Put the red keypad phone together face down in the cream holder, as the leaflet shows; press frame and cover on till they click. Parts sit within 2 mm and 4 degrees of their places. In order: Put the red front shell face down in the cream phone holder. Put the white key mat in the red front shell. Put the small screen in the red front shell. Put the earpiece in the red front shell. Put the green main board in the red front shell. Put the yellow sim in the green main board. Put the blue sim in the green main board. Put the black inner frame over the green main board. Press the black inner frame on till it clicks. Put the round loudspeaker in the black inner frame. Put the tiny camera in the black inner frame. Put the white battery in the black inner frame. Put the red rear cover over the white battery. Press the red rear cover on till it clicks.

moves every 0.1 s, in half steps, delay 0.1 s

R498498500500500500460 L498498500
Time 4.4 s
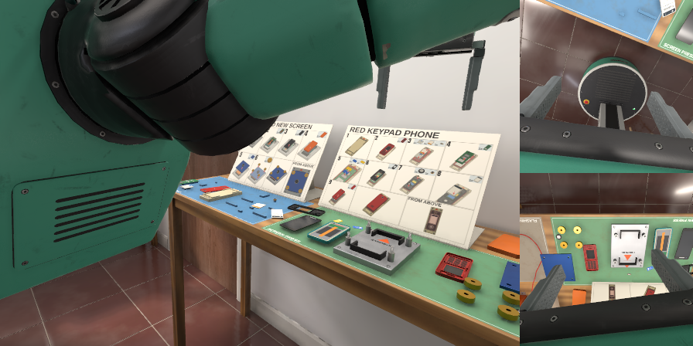C512 R565497371500600500418500558110e578456280 L469514446501600501581500442110e382473477

R504508501500500500460
R514526504500500500460
R529552511500502500474
R542576517500504500500
R552592518500504500500
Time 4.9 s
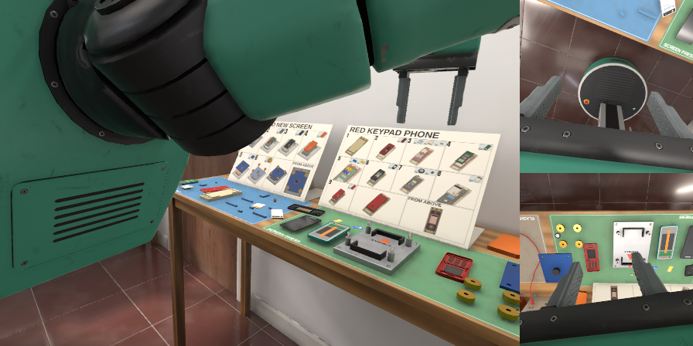C512 R569505373500600500419500559063e579459280 L469514446501600501581500442110e382473477

R554596519500506498500
R554596519500506498500
R553596521502506498500
R553596521502506498500
R553596521500506498500e517544535
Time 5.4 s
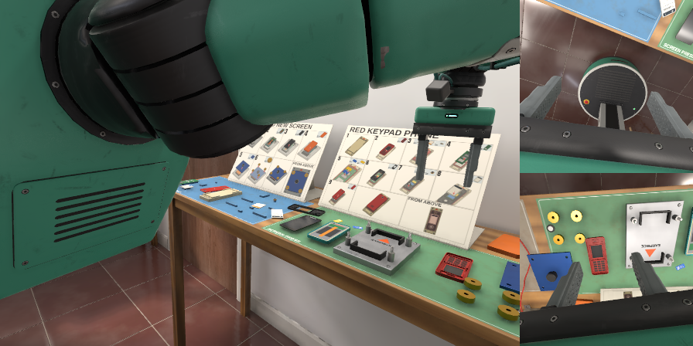C512 R584532378500600500422500563063e583467285 L469514446500600501581500442110e382473477

R553596521500504500500e516542539
R551598520502504500500e512530538
R544594517502504498500
R535590512500504498500
R521572509
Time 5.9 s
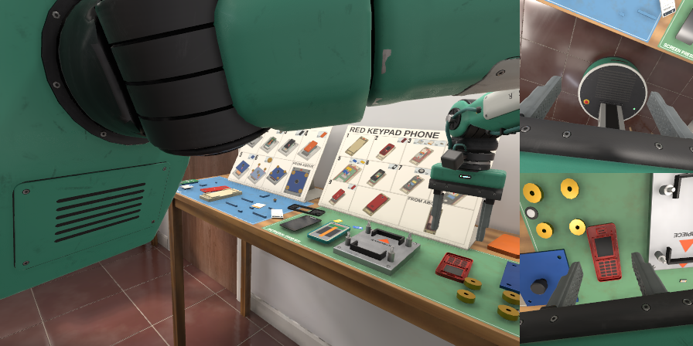C512 R598558383499600499425500566063e586476294 L469514446500600501581500442110e382473477

R507548505502502498500
R500524502
hold
R498498500
hold
hold
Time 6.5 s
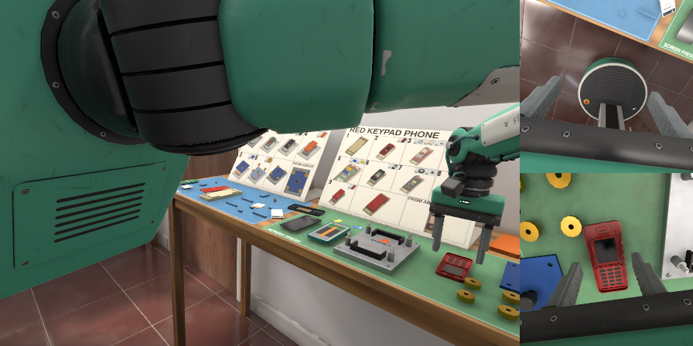C512 R600568384500600500426500567063e587480298 L469514446500600501581500442110e382473477

hold
R496496499
R496494499
R496494499
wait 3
R498500500
R498504500
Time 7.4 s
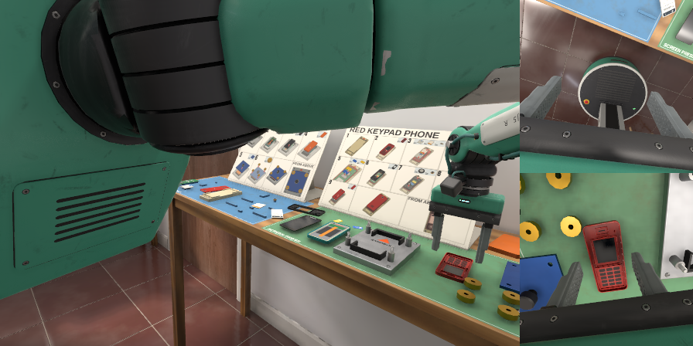C512 R600567384500600500426500567063e587480298 L469514446500600501581500442110e382473477

R498508500
R500510500
R500510500
R498510500
R498508500
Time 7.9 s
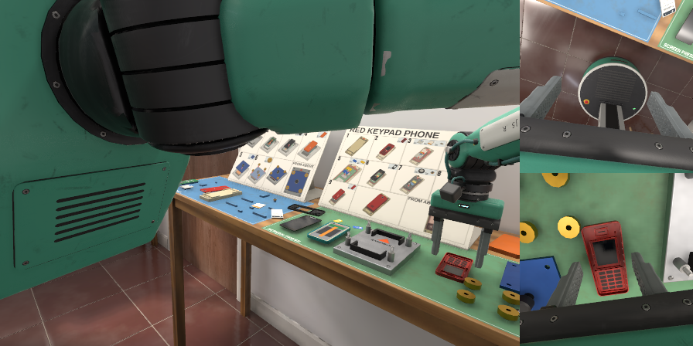C512 R600570385500600500426500567063e587481298 L469514446500600501581500442110e382473477

R500508502
R500508502498500500500
R498508500e502514511
R498508500e502518502
R498510498
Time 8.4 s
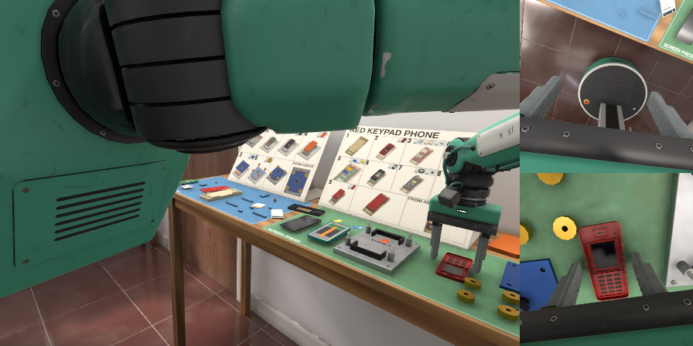C512 R600573385500600499426500567063e588484300 L469514447500600501581500442110e382472477

R498508498
R498504500
hold
hold
R498498500500502500484
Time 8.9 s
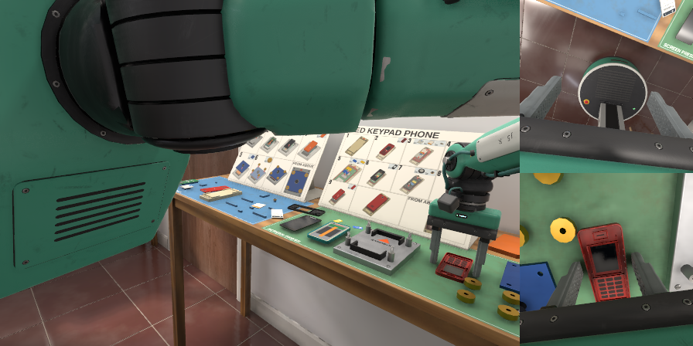C512 R600575385500600499426500567063e588485300 L469514446500600501581500442110e382473477

hold
hold
hold
hold
R496482497500498500497
R496460497
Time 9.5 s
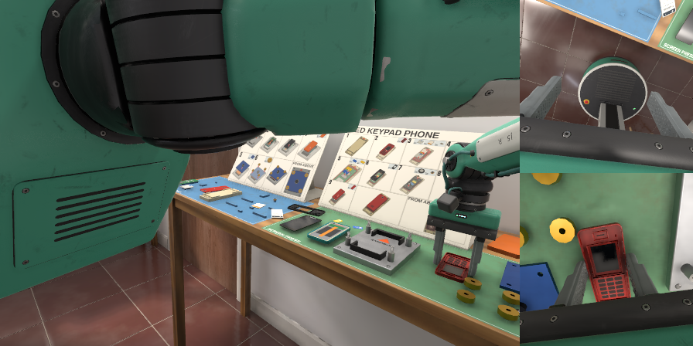C512 R600575385500600499426500567049e588485300 L469514446500600501581500442110e382473477

R480432501
R452410506
R421422516
R392460527e500478526
R379488545e501478555
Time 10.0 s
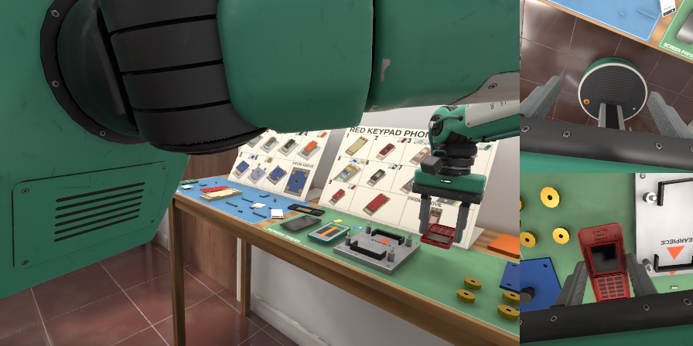C512 R585557388500600500426500567049e587479298 L469514446500600501581500442110e382473477

R382498564e501482583
R390500577e495484605
R395498584
R399498587
R400498589
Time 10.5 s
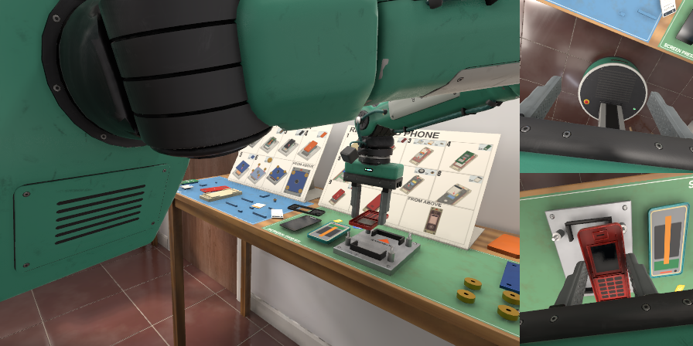C512 R556557408500600499426501567049e585475325 L469514447500600501581500442110e382473477

R405498586e469496615
R412498579502500500500e465496606
R431498564e469500582
R455498541e477504555
R477498519e487504528
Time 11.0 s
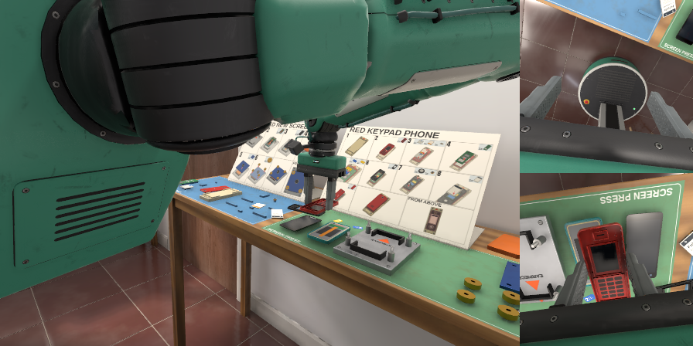C512 R536557427500600499426501567049e577474349 L469514447501600501581500442110e382473477

R491498505
hold
hold
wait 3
R501500496
hold
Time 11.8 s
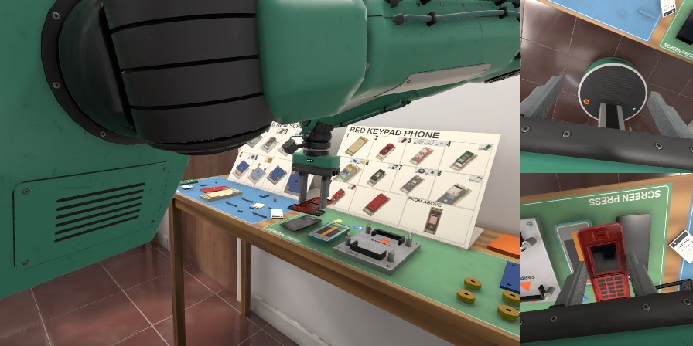C512 R535557428500600499426500567049e576474350 L469514447501600501581500442110e382473477

hold
R500498498
B502504500
B508513500
B517525500
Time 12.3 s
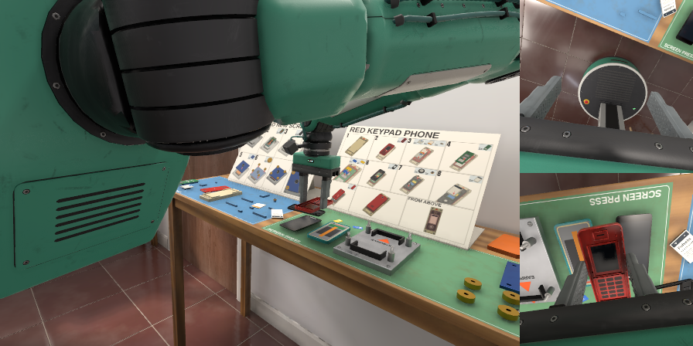C512 R535558428500600500426500567049e576474350 L469514447500600501581500442110e381473478

B525536500
B530544500
B533549500
L497498495 B533550500
B531547500
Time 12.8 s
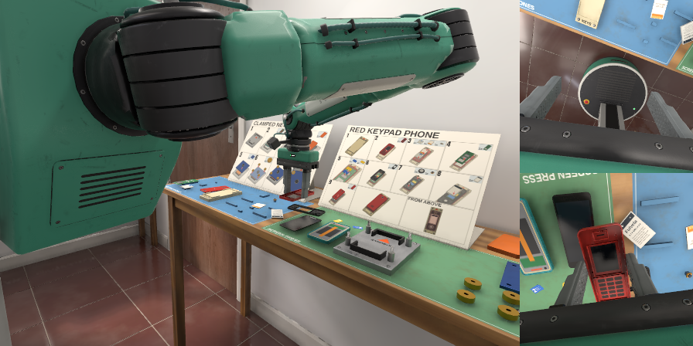C512 R526558454500600499426501567049e568474372 L459514473500600500582500442110e373473500

B528541501
B522533501
B514521500
B506509500
hold
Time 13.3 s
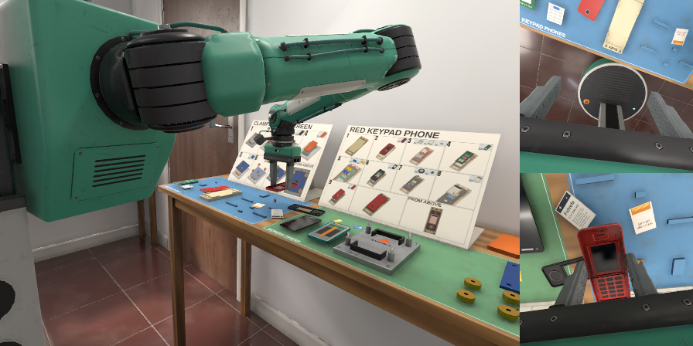C512 R518558474500600499426501567049e560474395 L451514493501600500582499442110e364473523

hold
hold
hold
hold
hold
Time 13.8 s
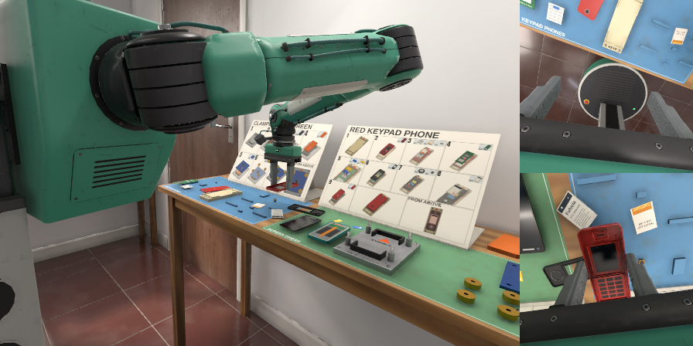C512 R518558473500600499426501567049e560474395 L452514492501600501582500442110e364473522

hold
R489500504500514500500 L480498497
R478502513500532500500 L456498499
R462502520500554500500 L423498500
R456502523500572500500 L399498498
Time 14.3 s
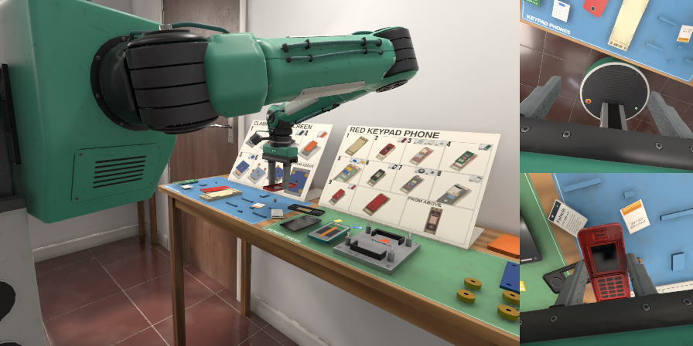C512 R514558476500600499442501582049e557474399 L443514492501600501582500442110e355474522

R455502525500580500500e475494541 L387500496
R460502524500582500500e473492540 L387500496
R462502520500584500500e474494538 L395498497
R465504519500584500500 L407498497
R467502519502582500500 L434498497
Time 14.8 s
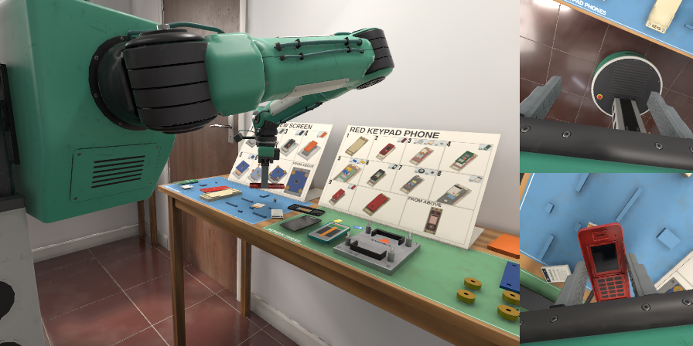C512 R504559482500600499507501600049e552473407 L417514492501600501582500442110e331478516

R467504519502582500500 L458498497
R469504519500582500500 L482498497
R469504517500582500500e470492534
R469502517500584500500e468488533 L500498498
R469500517500584500500
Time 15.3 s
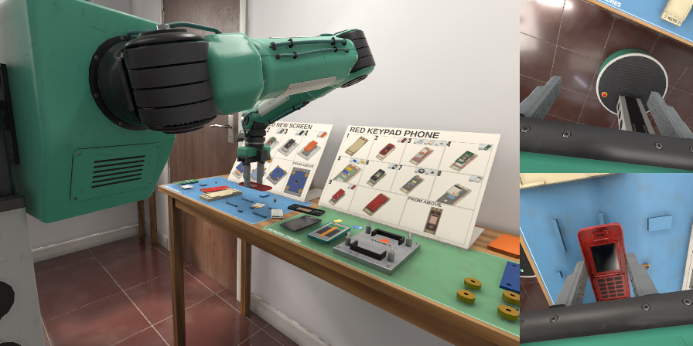C512 R496561487500600499574501567049e545471415 L409514492501600501582500442110e320480511

R467500517500582500500
R467502517502582498500
R467504519502584498500
R464506521500584500500
R462508520500582500500e460498534
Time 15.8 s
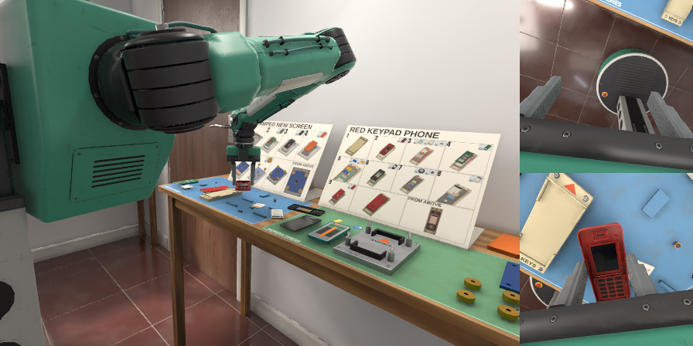C512 R486562493500600500600500497049e537469423 L409514492500600501582500442110e320480511

R462508522500580500500e456494533
R460510520500576500500
R463514518500568500500
R476518512502548500500
R489518506502528500500
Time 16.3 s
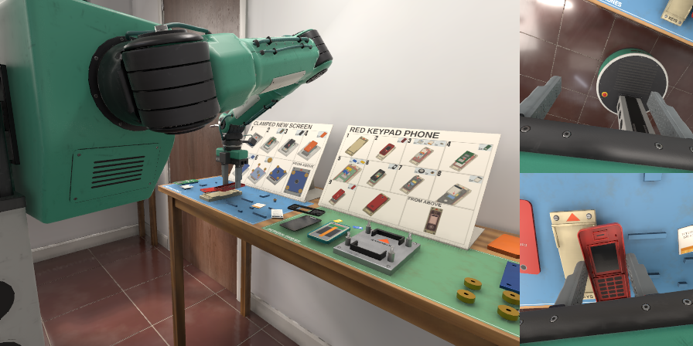C512 R476565499500600500576500434049e526468432 L409514492500600501582500442110e320480511

R498510500
R500502498
R501498496500500500500 L501498496
hold
R500498498
hold
L501496496
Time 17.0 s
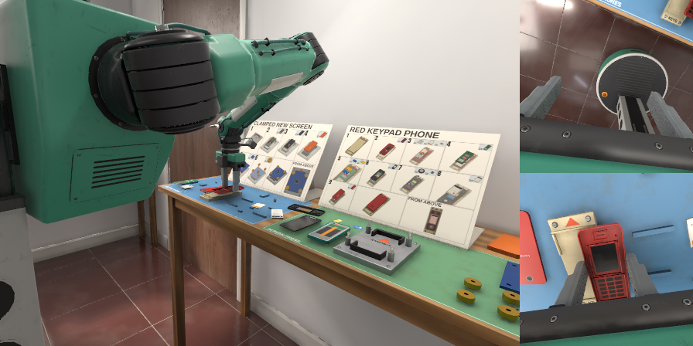C512 R476568499500600500570500429049e525469433 L409514492500600501582500442110e320480511

L501496494
hold
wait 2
R498498498
R494500501
R491502505
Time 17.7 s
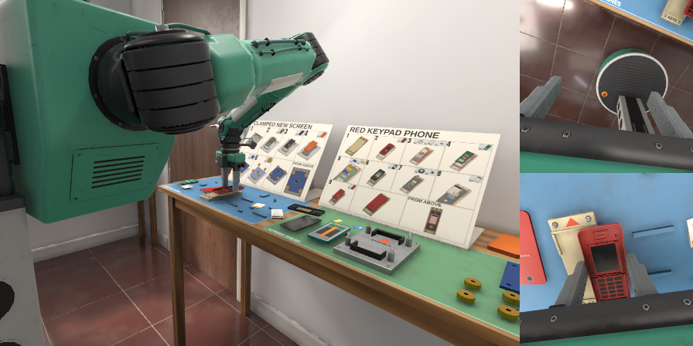C512 R476568499500600500570500429049e525469433 L409514492500600501582500442110e320480511

R491502505
R491502505
R491500505
R493500505
R493500503
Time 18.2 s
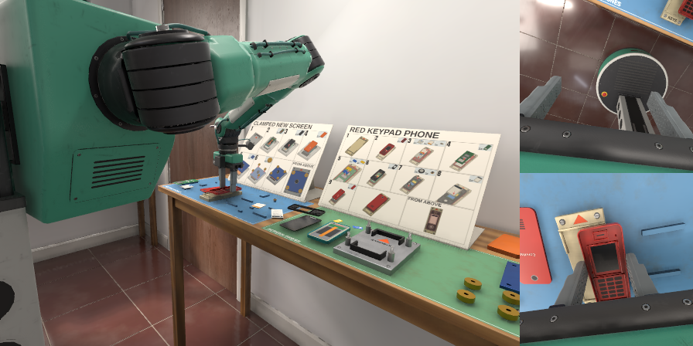C512 R473569502500600500570500429049e522471435 L409514492500600501582500442110e320480511

R491502503
R491502505
R491502505
R491502505
R491502505
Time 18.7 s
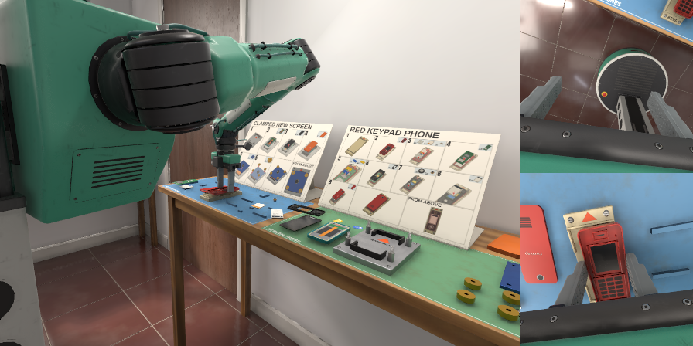C512 R471570503500600500570500429049e520472437 L409514492500600501582500442110e320480511

R491502503
R494502501
R498506500
R500508500
R500510498
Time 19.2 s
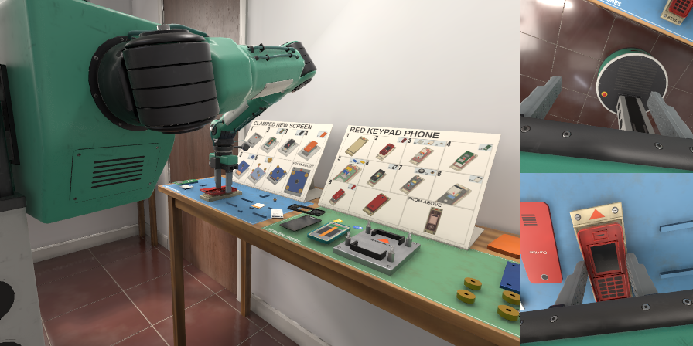C512 R469571504500600500570500429049e518473438 L409514492500600501582500442110e320480511

R500506498
R500498498
hold
hold
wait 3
R501498496500500500505 L501498496500500500460
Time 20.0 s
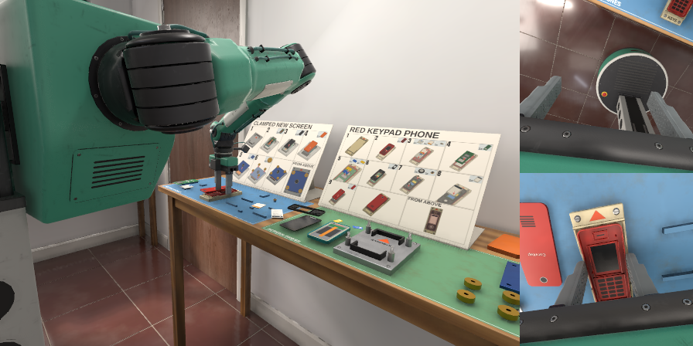C512 R469572505500600500570500429049e518474438 L409514492500600501582500442110e320480511

L501498496500500500460
L500498498500500500461
hold
hold
R500486498 L506508503
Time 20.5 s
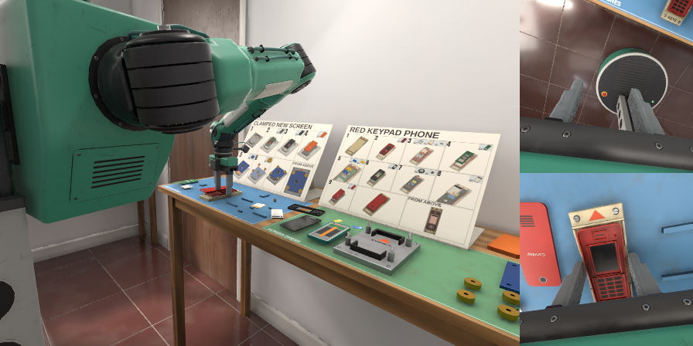C512 R469572504500600500570500429054e518474438 L409514492500600500582500442058e320480511

R503466496 L512522514500502500500
R524446490 L522544530500504500500
R552434478 L531566546500506500500
R580442466 L539580557502508500500
R598464459 L541584559502510500500
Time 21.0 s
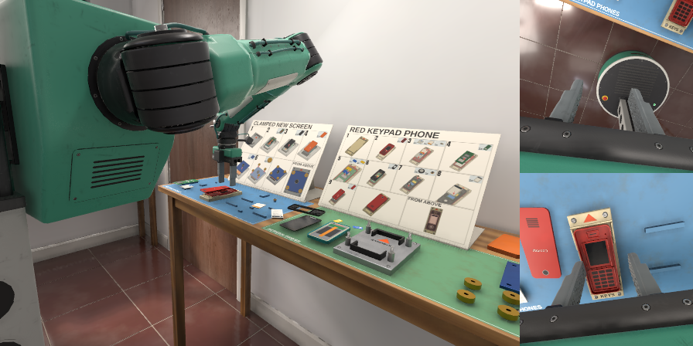C512 R474562503500600500570500429054e523468434 L413523498500600500580500440058e323484512

R607484454 L541584559500510500500
R609494455 L539584561500510500500e532528515
R609498455 L539586561502510500500e534522516
R609500455 L539584561502510498500
R602498456 L539582557500508498500
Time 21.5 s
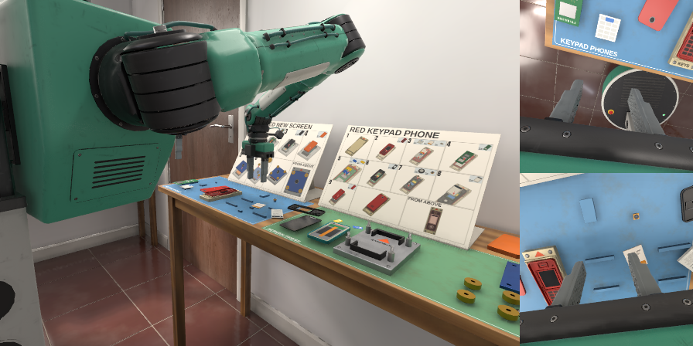C512 R502558492500600500570500429054e542463417 L424546515499600500574500433058e331492517

R595498461e541502446 L534576552500508498500
R576500468 L524562538
R550498478 L513542518502502500500
R525496486 L505522505
R509498493
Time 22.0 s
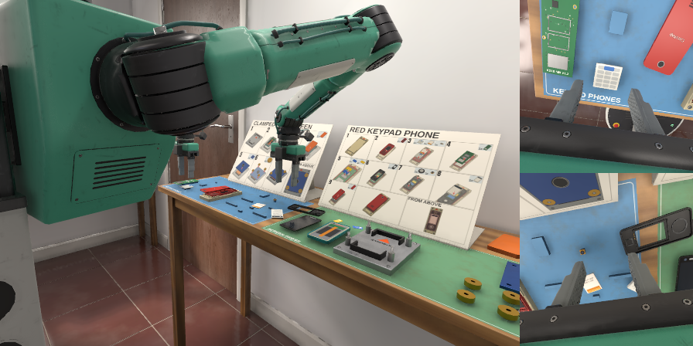C512 R525558483500600500570500429054e553464402 L431566527499600500570500429058e339499519

hold
hold
L500498500500500498492
L500502498
L501506496
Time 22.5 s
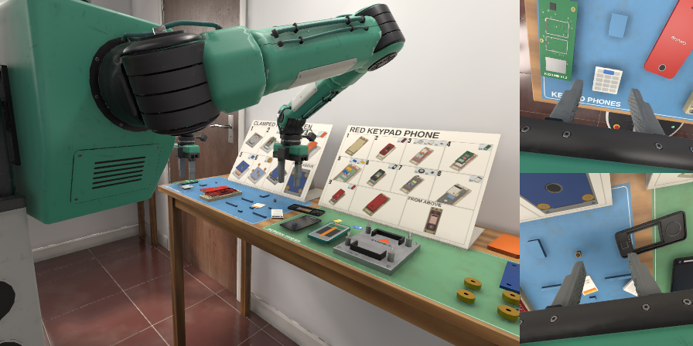C512 R525558482500600500570500429054e553464402 L432566527500600500570500429052e339499519

L501508496
L500508498
L498510498
L499510496
L501508496502500502500
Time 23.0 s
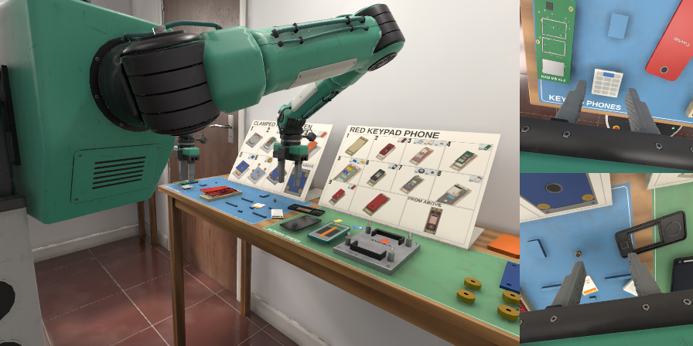C512 R525558482500600500570500429054e553464402 L432569527500600500570500429050e339500519

L501508496
L500510498
L498510498
L498510498
L500510498500502500500
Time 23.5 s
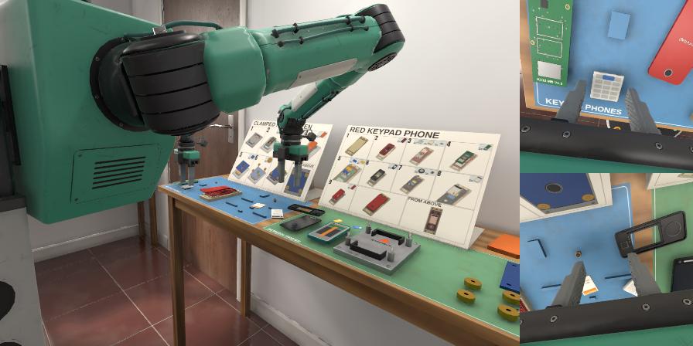C512 R525558482500600500570500429054e553464402 L432572526499600500570501429050e340502519

L500508498
L500508498
hold
hold
hold
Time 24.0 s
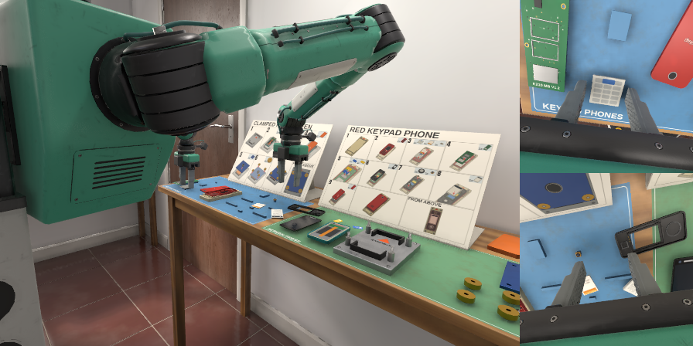C512 R525558482500600500570500429054e553464402 L432575526499600500569501428050e340503519

L500498498500500500485
hold
hold
hold
L501488496
L503466492500500500496
